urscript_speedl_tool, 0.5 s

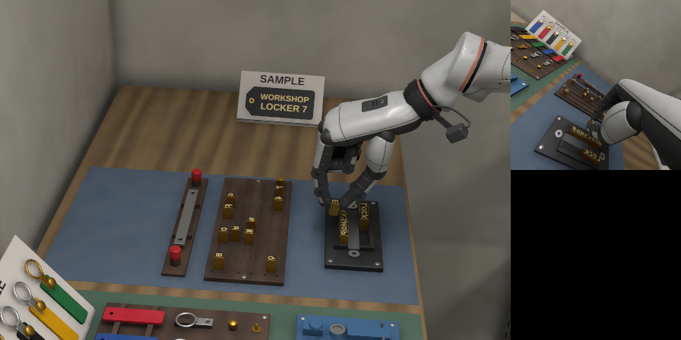R 146 720 1128, -18 98 2, -98 -19 11, 0, tips 21 51 176, 23 82 178, 9 63 90, -14 60 80, -31 59 72. Base. Camera 799, 1 51 86, 100 -3 0

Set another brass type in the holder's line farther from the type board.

speedl(in_tool([-0.004, -0.096, 0.036, 0.02, 0.00, -0.01]), a=5)
rq_move(255)
set_thumb([0.000, 0.000, 0.000])
set_index([0.000, 0.000, 0.000])
set_middle([0.000, 0.000, 0.000])
set_ring([0.000, 0.000, 0.000])
set_little([0.000, 0.000, 0.000])
set_base([0.000, 0.000, 0.000])
